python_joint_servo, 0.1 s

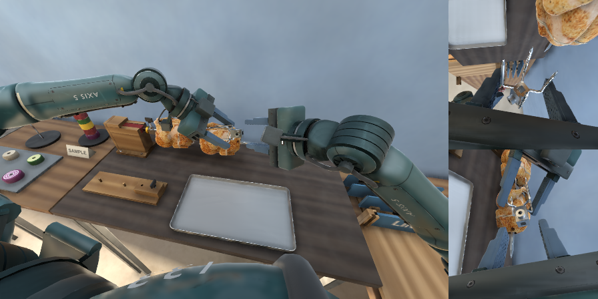R joints 57 22 -54 124 -136 67 -51, 434 78 237, 48 75 -44, 41 25 88, 45. L joints 97 68 -92 120 -73 44 137, 454 146 206, 34 -67 -66, 93 13 34, 59. Torso joints 392. Base. Camera 108 28 477, 70 25 -67, 34 -94 0
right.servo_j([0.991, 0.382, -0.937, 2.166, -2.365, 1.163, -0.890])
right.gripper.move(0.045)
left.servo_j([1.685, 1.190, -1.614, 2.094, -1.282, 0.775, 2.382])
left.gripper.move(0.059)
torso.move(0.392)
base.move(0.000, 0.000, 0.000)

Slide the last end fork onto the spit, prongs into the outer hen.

right.servo_j([0.987, 0.345, -0.964, 2.104, -2.387, 1.128, -0.914])
right.gripper.move(0.034)
left.servo_j([1.685, 1.191, -1.613, 2.094, -1.280, 0.775, 2.381])
left.gripper.move(0.047)
